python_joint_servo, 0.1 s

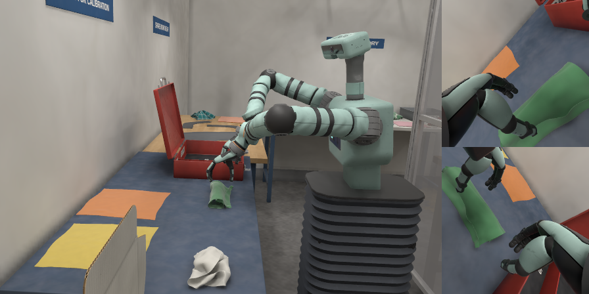R joints 111 48 -107 113 -134 60 -108, 486 -56 99, -8 -2 -100, 96 27 -8, 24, tips 13 21 104, 18 58 105, 3 58 105. L joints 94 50 -92 111 75 -84 121, 521 100 77, 0 0 -100, -100 -8 0, 62, tips 13 -2 105, 18 -76 106, 3 -77 106. Torso joints 251. Base. Camera 457 1514 528, 5 -97 -23, -100 -6 4
right.servo_j([1.942, 0.844, -1.876, 1.980, -2.336, 1.042, -1.892])
right.gripper.move(0.024)
right.move_thumb(0.013, 0.021, 0.104)
right.move_index(0.018, 0.058, 0.105)
right.move_middle(0.003, 0.058, 0.105)
left.servo_j([1.637, 0.879, -1.608, 1.929, 1.303, -1.464, 2.110])
left.gripper.move(0.062)
left.move_thumb(0.013, -0.002, 0.105)
left.move_index(0.018, -0.076, 0.106)
left.move_middle(0.003, -0.077, 0.106)
torso.move(0.251)
base.move(0.000, 0.000, 0.000)

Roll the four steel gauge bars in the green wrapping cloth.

right.servo_j([1.942, 0.844, -1.876, 1.980, -2.335, 1.041, -1.893])
right.move_index(0.018, 0.057, 0.105)
right.move_middle(0.004, 0.057, 0.105)
left.servo_j([1.634, 0.842, -1.609, 1.900, 1.301, -1.470, 2.120])
left.gripper.move(0.060)
left.move_thumb(0.013, -0.004, 0.105)
left.move_index(0.018, -0.074, 0.106)
left.move_middle(0.003, -0.075, 0.106)
